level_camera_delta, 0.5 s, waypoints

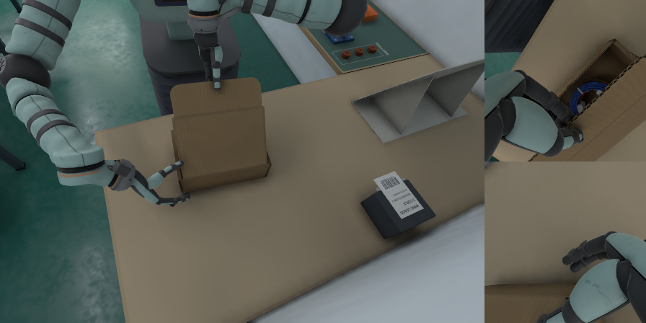R -85 535 248, 83 22 52, 15 80 -58, 74, tips 13 -4 105, 18 82 105, 4 83 105. L -15 400 420, 22 58 -79, 16 -82 -55, 0, tips 12 -32 104, 16 -43 104, 4 -43 104. Base. Camera 628, 9 86 50, 99 -10 0

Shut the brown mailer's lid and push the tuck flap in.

R541500524500501500500t500500500i500500500m500501499 L500505503489500497500t502483493i501508497m500505498 B500500500
